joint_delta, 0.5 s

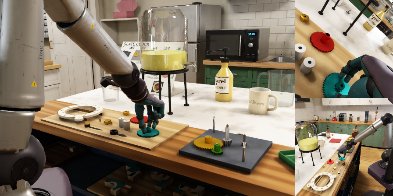R joints -32 13 9 118 -1 9 -1, 407 319 33, 5 5 -100, 74 67 7, 29, tips 15 25 124, 24 69 125, 6 69 125, -10 40 66, -22 39 60. Torso joints 613. Base. Camera 187 -543 359, 24 94 -25, 97 -26 -3

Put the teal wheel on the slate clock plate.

R498500498500499500501486t500507500i500493500m501491500r500500499l500500499 B500500500
